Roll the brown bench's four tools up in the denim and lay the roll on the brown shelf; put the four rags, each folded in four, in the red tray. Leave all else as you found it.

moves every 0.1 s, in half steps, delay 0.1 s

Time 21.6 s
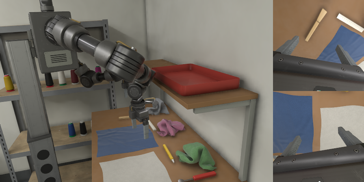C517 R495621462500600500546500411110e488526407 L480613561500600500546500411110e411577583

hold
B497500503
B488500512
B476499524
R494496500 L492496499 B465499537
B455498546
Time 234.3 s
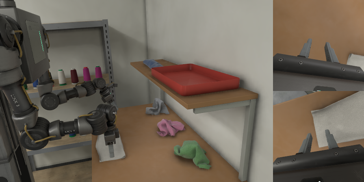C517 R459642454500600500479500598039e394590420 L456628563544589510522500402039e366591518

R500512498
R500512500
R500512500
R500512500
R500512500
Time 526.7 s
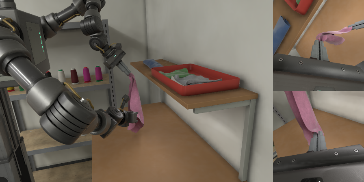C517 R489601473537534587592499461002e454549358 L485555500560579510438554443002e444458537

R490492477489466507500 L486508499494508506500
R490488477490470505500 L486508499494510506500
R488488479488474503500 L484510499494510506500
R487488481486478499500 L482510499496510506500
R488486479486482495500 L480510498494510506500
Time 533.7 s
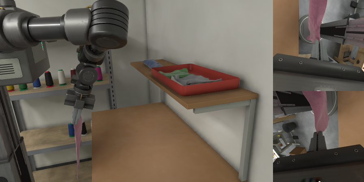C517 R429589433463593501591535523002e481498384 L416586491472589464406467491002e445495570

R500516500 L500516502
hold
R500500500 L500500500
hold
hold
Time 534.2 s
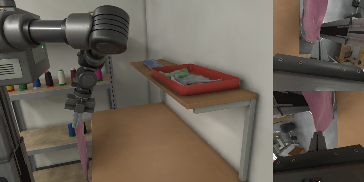C517 R429592433465594501591534524002e481501384 L416589491472589464406467491002e445498569

hold
hold
hold
hold
hold
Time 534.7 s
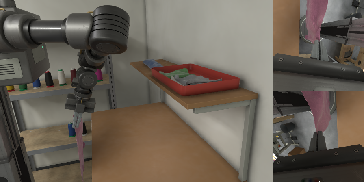C517 R429592433465594501591534524002e481501384 L416589491472589464406467491002e445498569

hold
hold
hold
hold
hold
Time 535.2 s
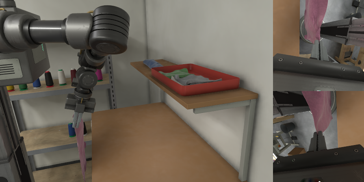C517 R429592433465594501591534524002e481501384 L416589491472589464406467491002e445498569

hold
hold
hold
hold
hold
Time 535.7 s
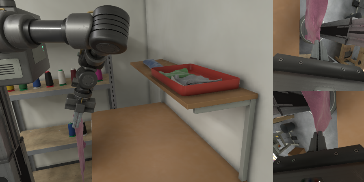C517 R429592433465594501591534524002e481501384 L416589491472589464406467491002e445498569

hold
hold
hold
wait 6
R514502501500502496500 L514504505502498494500
R530506504501502490500 L529506510505496490500
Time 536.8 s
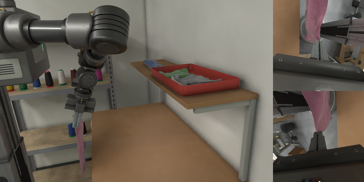C517 R429592433465594501591534524002e481501384 L416589491472589464406467491002e445498569

R548508506503502484500 L547510516505494484500
R558510506504502478500 L557512518506492480500
R565512509504502476500 L563514519506492478500
R563512513504502476500e502492502 L565514517508492479500
R563512513504502476500e502494504 L565514515508492477500
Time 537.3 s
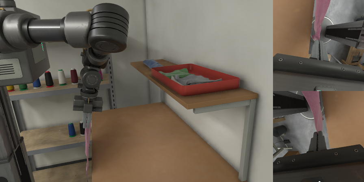C517 R441595434479598504595520522002e481500383 L428592495487594467403481484002e445496571

R563512513504502476500e502496504 L565512513506492476500
R561514513506502476500e500500502 L563512513506494478500
R561512515506502478500e498502502 L565514515506494480500
R561514515504502478500 L563516515506494480500
R561514513504502480500 L563516513506494480500
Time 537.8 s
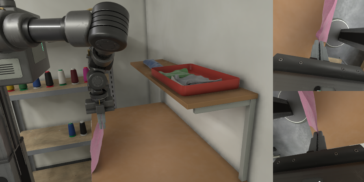C517 R457598438499600508598499521002e481499384 L445596498507596473402501478002e445496570

R557518512503502482500 L559520513505494482500e505510492
R557518512503502482500 L559520513505494484500e504510494
R557520512503502482500 L559520513505496484500e504510494
R559520513503500484500 L561522513505496484500
R555524512501500486500 L559526515505496486500
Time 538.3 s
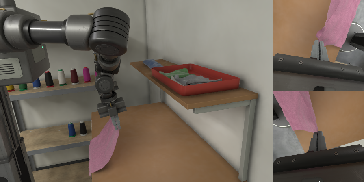C517 R473603441515598511597483519002e481503384 L461601502523595478405517474002e446499568

R555522512501502484500 L557524514505496486500
R555526512503502484500 L555526512505496488500
R555526512503500486500 L557526512505496488500
R553526512501500488500e499520510 L555528512505496488500
R551530512501500488500e501518514 L553530510505498488500e496540498
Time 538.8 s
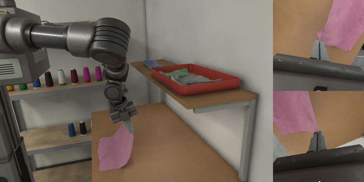C517 R488609444527595512594471518002e480509385 L477607505534593483408528472002e446505566

R551532512501500488500 L551532512505498490500e494546500
R549534512501500490500 L549534514505498490500e497540492
R545536511501500492500 L549536512505498492500e501530482
R543536509501500492500 L545538510505498492500e504528474
R534532505500500494500 L536532507
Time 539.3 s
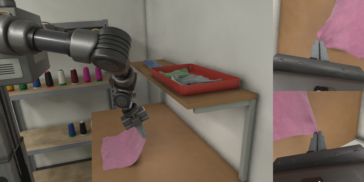C517 R501618447536593512591463518002e480515389 L490616508542590488412537471002e446514564

R524522504 L522524504502500496500
R510510503500500498500 L512510503
hold
hold
R500500500 L498500500
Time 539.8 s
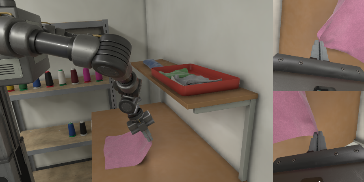C517 R506623448538592512590460518002e480518391 L496622509544589490413540472002e446518561

hold
hold
hold
hold
R488494497 L488496497500500502500
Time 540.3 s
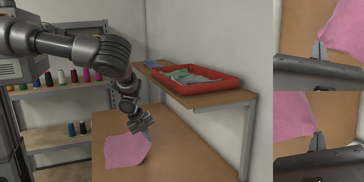C517 R506623448538592512590460518002e480518391 L496622509544589490413540472002e446518561

R476492494 L476492494
R465490491 L462488493500500504500
R455490490 L455488490500500506500
R449490490500500502500 L452490492500502506500
R447494490498500504500e500496496 L452492492502502506500e502490502
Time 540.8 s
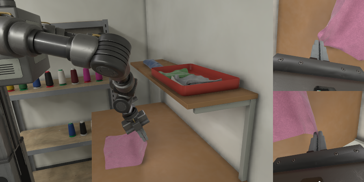C517 R500621447538592512590460518002e479518389 L489620508542590489412537472002e446517563

R448498492498500506500e502496502 L452494492502502506500e502490498
R448498494500500506500 L452496492502502506500e502494498
R448502492 L450502494502500504500e500502500
R450504492 L448504494e500504498
R452508494498500500500 L448508492502500500500e498512496
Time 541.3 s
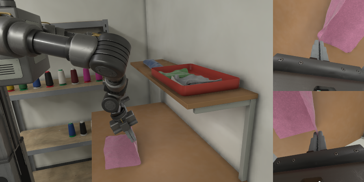C517 R486620445535593512591464518002e479518388 L476618506537592490410534473002e446516563

R452512494 L448512494e498514494
R454518496 L452516494502500502500e499518492
R458520497 L454520494504500502500e497528492
R462524495 L456526495e490540497
R462530495498500500500 L460532497504500500500e484550503
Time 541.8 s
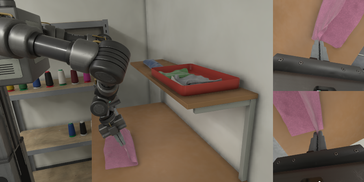C517 R475623443535593511591464519002e478523390 L465621505537593491409533474002e445520562

R462534497e484546503 L460538497
R464536499e479554490 L462540497504500500500
R466536495e479548490 L464540497
R470536496e482538501 L468538496504500500500
R472538498498500500500e484536505 L470540498504500500500e480546494
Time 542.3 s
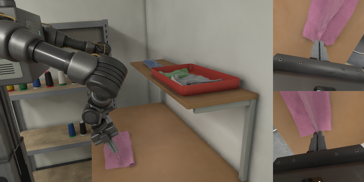C517 R465633442535593510591464519002e474534390 L453631504536593494409534475002e442531560

R474540498e483536507 L470544500504500502500e472556500
R476540498 L472546500504500502500e474552496
R478538498498500498500e480534494 L478542498504500500500e483538487
R484532497e479532488 L484534497504500500500
R490522495e483524487 L490524495
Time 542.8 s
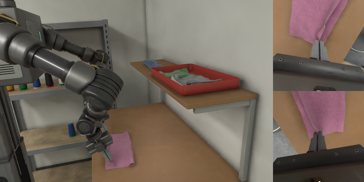C517 R458643442535593508591464519002e470543391 L446643503535594498409534476002e437543559

R496512498e493512491 L496514498502500500500
hold
hold
hold
hold
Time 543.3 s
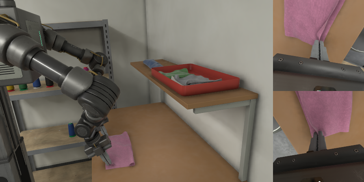C517 R457646441535593508591464519002e467547389 L445646503535594500409534477002e436546557

R500500498500500502500 L492500497502500502500
R500500498498498506512 L486502497506502504512
R498504498497498516500 L486504497509502513500
R494504498494500524527 L488504497508500523528
R488504495494500530500 L486502497504500530500
